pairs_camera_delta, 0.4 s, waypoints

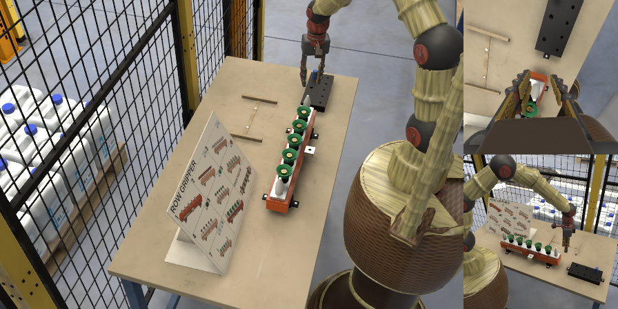R 293 -279 1821, 2 69 72, 100 -4 1, 42. Base. Camera 2136, -2 -69 -72

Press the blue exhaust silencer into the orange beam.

position x=+23 y=-40 z=+83 rotation rx=-0.4 ry=-19.7 rz=-21.0 grip=-9 | base forward=+0 left=+0 turn_left=+0.0
